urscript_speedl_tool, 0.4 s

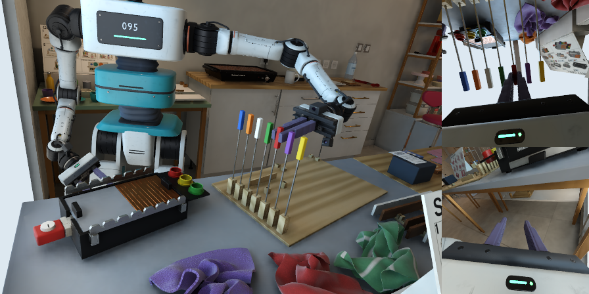R -310 565 828, 84 39 -39, -54 43 -73, 50. L 171 229 663, -79 18 -59, 60 1 -80, 11. Base. Camera 1241, 4 38 92, 99 -11 0

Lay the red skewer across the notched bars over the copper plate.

speedl(in_tool([0.000, 0.000, 0.000, 0.00, 0.00, 0.00]), a=5) # right
rq_move(155) # right
speedl(in_tool([-0.089, 0.000, -0.016, 0.00, 0.00, 0.00]), a=5) # left
rq_move(255) # left
set_base([0.000, 0.000, 0.000])
